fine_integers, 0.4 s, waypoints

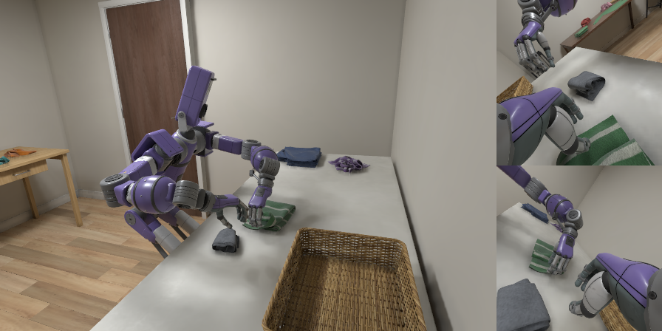R 513 -390 912, 20 28 -94, 54 77 34, 29, tips 15 25 125, 21 69 125, 4 69 125, -13 70 122. L 530 -211 825, 0 2 -100, 12 99 2, 37, tips 15 -21 124, 21 -73 125, 4 -73 125, -12 -73 122. Base. Camera 893 -1225 1393, -34 89 -30, 94 34 -5
51288,-39014,91238,9067,28528,5049,2863,1460,2516,12467,2078,6903,12527,402,6855,12529,-1254,6977,12180,52958,-21098,82458,1952,31351,308,3706,1504,-2091,12439,2115,-7288,12509,384,-7307,12523,-1231,-7271,12170,0,0,0

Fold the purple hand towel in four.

51297,-39006,91214,9070,28530,5051,2858,1475,2515,12469,2079,6896,12526,400,6848,12531,-1252,6982,12176,52804,-23140,82636,1956,31382,-1352,3702,1521,-2098,12441,2106,-7293,12477,458,-7325,12541,-1227,-7276,12166,1,11,0
